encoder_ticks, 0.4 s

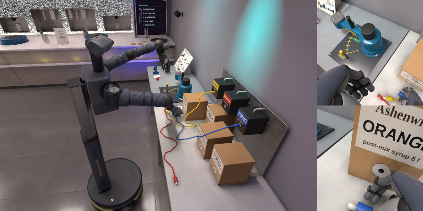R joints 79 15 -123 74 31 -43 133, 643 -47 27, 14 35 -93, 93 -37 0, 29, tips 15 25 124, 24 69 125, 6 69 125, -10 40 66, -21 39 59. L joints 97 23 -70 81 77 -102 104, 599 60 425, -12 -47 -87, -69 -59 41, 44, tips 15 -17 124, 21 -76 126, 4 -77 125, -12 -77 121, -28 -79 109. Torso joints 817. Base. Camera -110 -1148 1015, 38 74 -56, 89 -46 0
2942,2223,645,2892,2401,1559,3557,29,15,25,124,24,69,125,6,69,125,-10,40,66,-21,39,59,3146,2307,1257,2970,2921,885,3231,44,15,-17,124,21,-76,126,4,-77,125,-12,-77,121,-28,-79,109,817,0,0,2048

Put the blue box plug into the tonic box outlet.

2916,2227,672,2877,2386,1556,3539,30,15,25,125,23,70,125,7,69,126,-10,40,67,-21,39,60,3147,2306,1257,2968,2921,884,3230,44,15,-18,124,21,-76,125,4,-77,125,-12,-77,121,-28,-79,109,816,0,0,2048
